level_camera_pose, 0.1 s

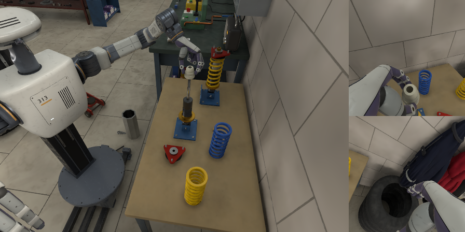R -273 346 112, 0 100 0, 86 0 -52, 96, tips 15 -12 123, 21 106 124, 4 106 125, -13 107 122, -28 104 102. L 67 458 693, -4 87 -50, -100 0 7, 35, tips 15 -21 124, 24 -71 126, 7 -71 125, -10 -43 56, -22 -41 51. Base. Camera 840, 0 73 69, 100 0 0
R432586278500600500586500448096t500500500i500500500m500500500r500500500l500500500 L517614423496587450400500507035t500500500i500500500m500500500r500500500l500500500 B500500500

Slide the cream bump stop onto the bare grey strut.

L517618424496587450400500507021t502482496i499510498m500509497r500501500l501500500
